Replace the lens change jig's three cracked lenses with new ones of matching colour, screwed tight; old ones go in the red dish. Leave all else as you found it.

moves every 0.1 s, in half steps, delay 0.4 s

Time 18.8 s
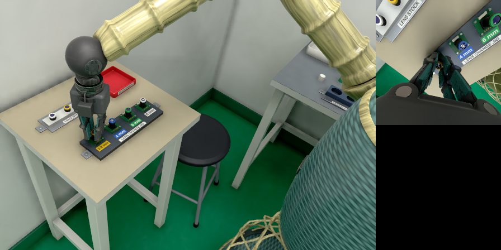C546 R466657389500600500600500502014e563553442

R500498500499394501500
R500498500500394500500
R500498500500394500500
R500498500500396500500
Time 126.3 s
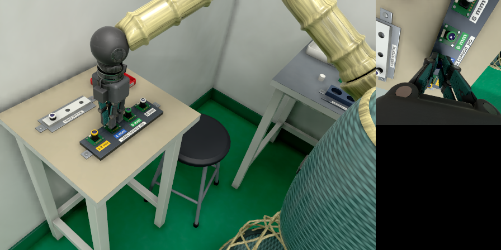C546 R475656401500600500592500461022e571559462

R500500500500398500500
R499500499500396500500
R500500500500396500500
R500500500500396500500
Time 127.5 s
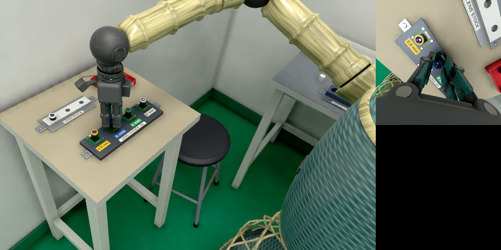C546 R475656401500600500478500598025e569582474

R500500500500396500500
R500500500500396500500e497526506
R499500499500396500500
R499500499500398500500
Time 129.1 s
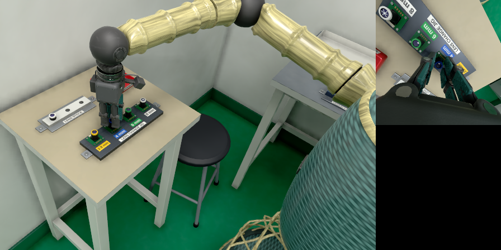C546 R475656401500600501486501401014e567599478

R500500500500602500500
R500500500500604500500
R500500500500604500500e503482497
R500500500500604500500
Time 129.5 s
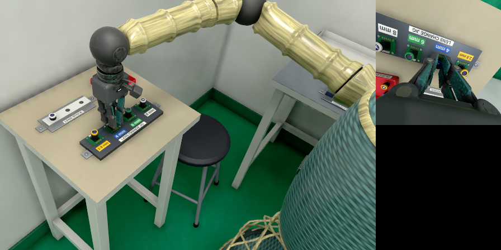C546 R475656401500600500427500432014e567596478

R500500500500604500500
R500500500500604500500
R500500500500602500500e503482497
R500500500500604500500
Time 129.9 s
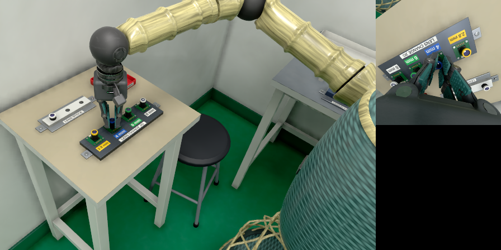C546 R475657401500600500400500503014e568591477

R500500500500604500500
R500500500500602500500
R500500500500604500500
R500500500500604500500
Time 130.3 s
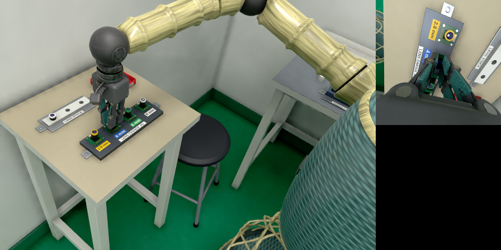C546 R475657401500600500431500573014e568587476

R500500500500604500500e504472490
R500500500500604500500
R500500500500604500500
R500500500500602500500
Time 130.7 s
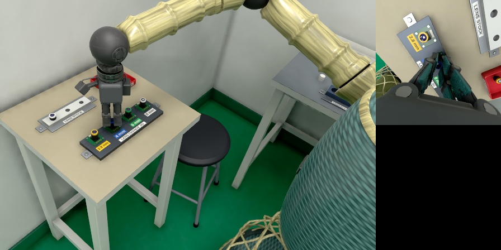C546 R475657401500600500502500600014e569580473

R500500500500604500500e501472484
R500500500501604499500
R500500500500604500500
R500500500500604500500
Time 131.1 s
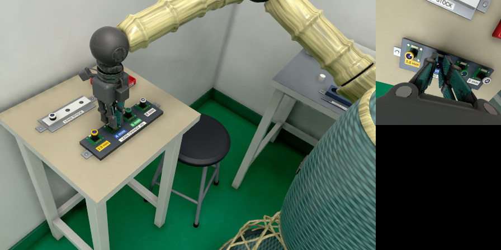C546 R475657401500600500572500570014e570573470

R500500500501600499500
R500500500501588499500
R500500500500570500500
R500500500500542500500
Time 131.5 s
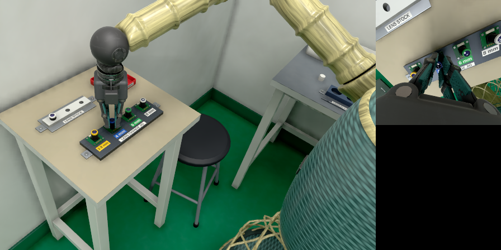C546 R475657401500600500599500489014e570566466

hold
hold
hold
R500500500500472500511
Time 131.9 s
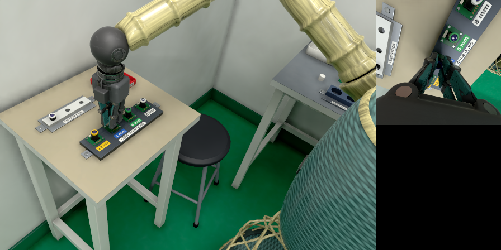C546 R475657401500600500586500449014e571560462

R500500500500440500500
R500500500500418500500
R500500500500404500500
R500498500500398500500
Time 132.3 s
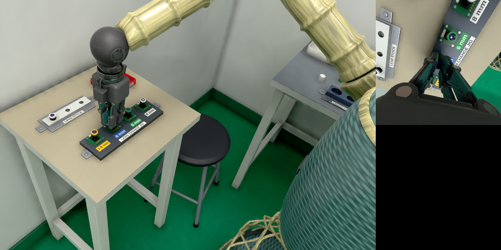C546 R475657401500600500590500456016e571560462

R500500500500396500500
R500500500500396500500
R500500500500396500500e495542520
R500500500500396500500
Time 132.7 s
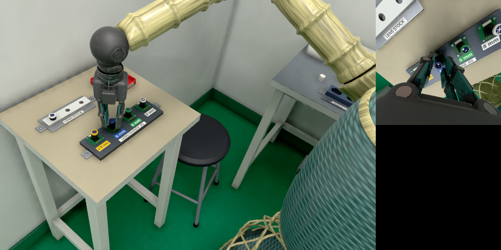C546 R475656401500600500597500523025e570568468

R500502500500396500500
R501500499500398500500
R500500497500396500500
R500500500500396500500
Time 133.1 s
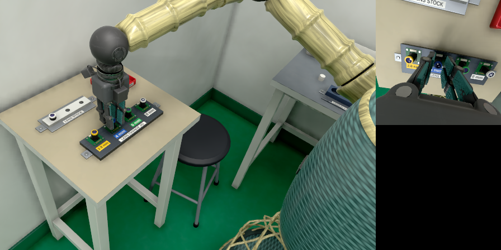C546 R475656402500600500553500585025e570576472

R500500500500396500500
R500500500500396500500
R500500500500398500500
R500500500500396500500e497528509
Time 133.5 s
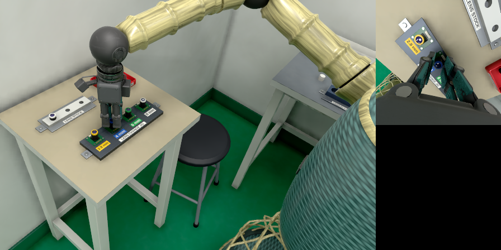C546 R475656401500600500478500598025e569582474

R501500499500396500500
R500500500500398500500
R501500499500398500500
R499500499500396500500
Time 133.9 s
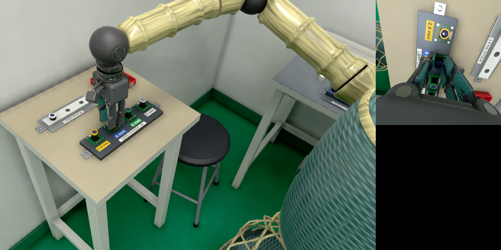C546 R475656401501600500415500553025e568588476

R499500499500396500500e497528506
R501500499500396500500
R500500500500396500500
R500500500500396500500
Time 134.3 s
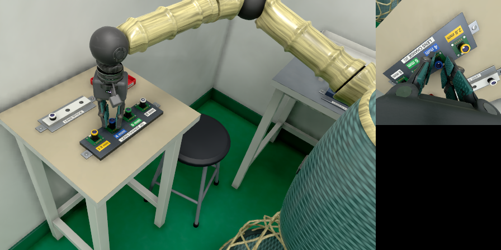C546 R475656401500600500402500479025e568593477

R501502499500398500500
R500500500500412500500
R500498500500434500483
R499500499500488500500
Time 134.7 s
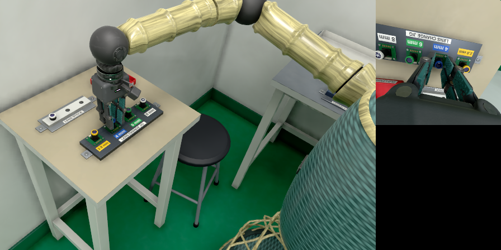C546 R475656401500600500446500416025e567597478

R500500500500542500500e500500500
R500500500500578500500
R500500500500596500500
R500500500500604500500
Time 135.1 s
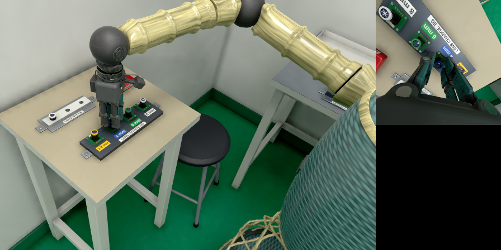C546 R475656401500600500481500402014e567599478

R500500500500604500500
R500500500500604500500e501482496
R500500500500604500500
R500500500500602500500
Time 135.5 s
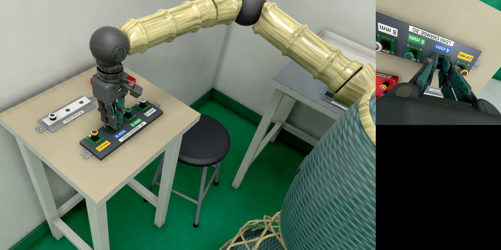C546 R475656401500600500427500431013e567596478

R500500500500604500500e501480496
R500500500500604500500
R500500500500604500500
R500500500500604500500
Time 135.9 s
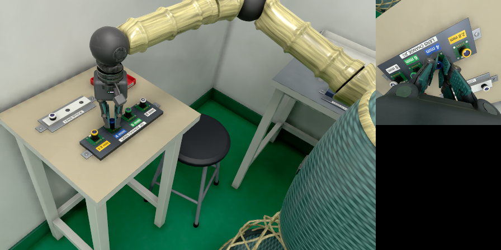C546 R475657401500600500400500502013e568592477

R500500500500604500500e503480494
R500500500500604500500
R500500500500604500500
R500500500500604500500
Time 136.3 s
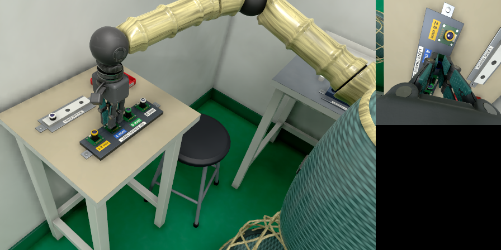C546 R475657401500600500431500572013e568586476

R500500500500604500500
R500500500500604500500
R500500500500604500500e503472489
R500500500500602500500
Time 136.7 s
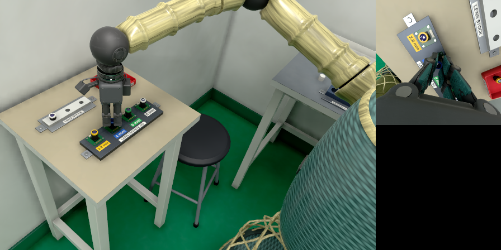C546 R475657401500600500502500600013e569581474

R500500500500600500500
R500500500500586500500
R500500500500570500500
R500500500500562500500
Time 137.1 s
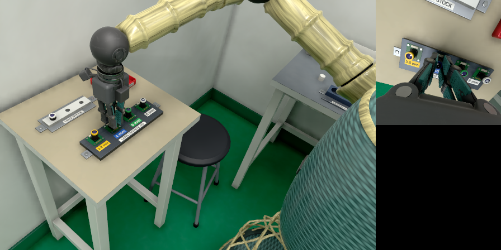C546 R475657401500600500578500562013e570574471

R500500500500562500500
R500500500500562500500
R500500500500558500500
R500500500500536500500
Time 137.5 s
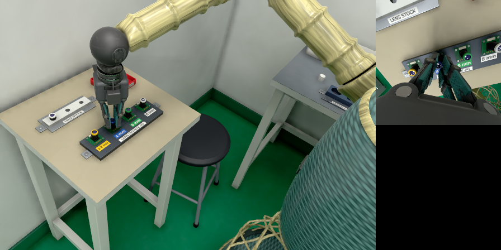C546 R475657401500600500598500521014e570568468

R500500500500516500500
hold
hold
R500500500500518500500e499500499
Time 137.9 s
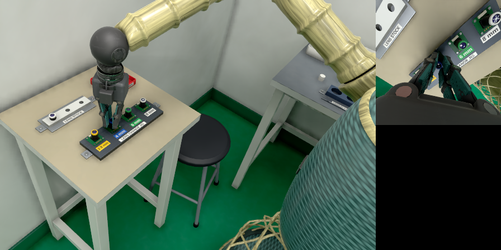C546 R475657401500600500599500483014e571564465

R500500500500532500500
R500500500500538500500
R500500500500538500500
R500500500501524499500
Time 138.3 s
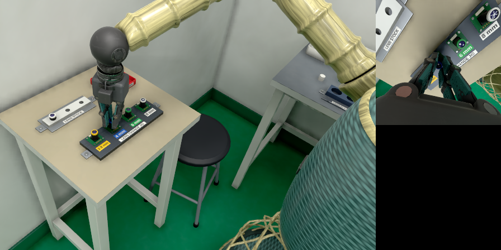C546 R475657401500600500598500478014e571564465

hold
hold
R500500500500502500518
hold
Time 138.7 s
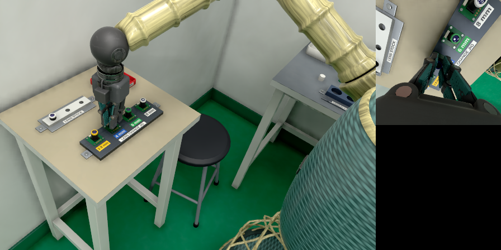C546 R475657401500600500590500456013e571562463

hold
hold
R500498500
R501486501
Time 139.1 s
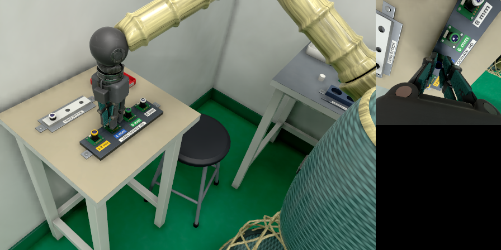C546 R475657401500600500590500456032e571562463

R504476504500502500500
R516474518500504500500
R529478539500504500500
R545484563500504500500
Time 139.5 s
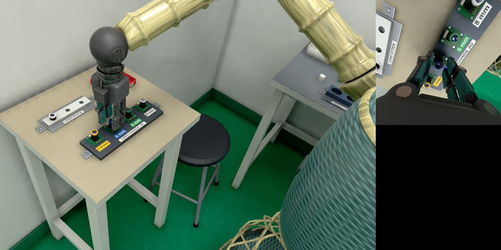C546 R475655402500600500589500455032e571561463

R557492579500506500500
R560500581
R556506574500504500500e561500557
R542514555500506500500e544506543
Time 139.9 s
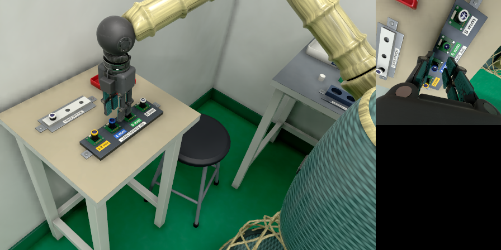C546 R481651409500600500588500453032e579557469

R526522534
R511524514501504499500
R503520503
R500510500
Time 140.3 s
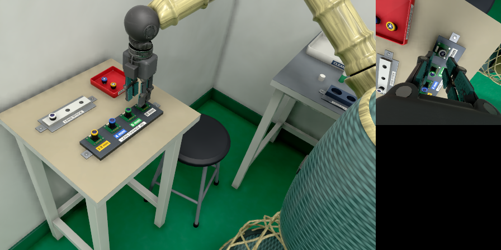C546 R493652425499600500586501449032e592556481

hold
R500500500
hold
R499500499500500500476
